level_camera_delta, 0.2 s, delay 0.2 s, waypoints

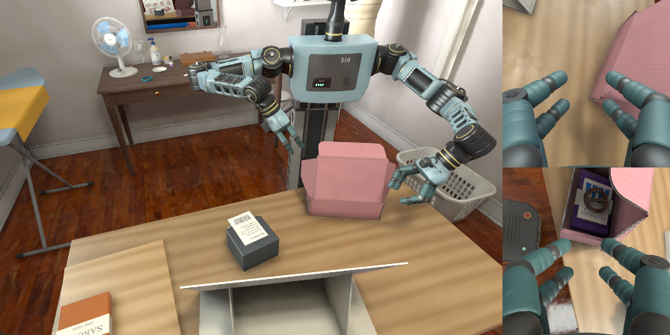R 134 531 839, 55 82 -18, 8 -26 -96, 31, tips 19 -24 131, 19 24 131, -19 23 131, -19 -23 131. L 423 573 642, -60 80 2, -30 -25 92, 40, tips 19 28 131, 19 -28 131, -19 -28 131, -19 28 131. Base. Camera 1520, -1 60 80, 100 2 0

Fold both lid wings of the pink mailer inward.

R500491487511539496499t500499500i500500500m500500500r500500500 L528479529489496494478t500487497i500519495m500519495r500481495 B501500500
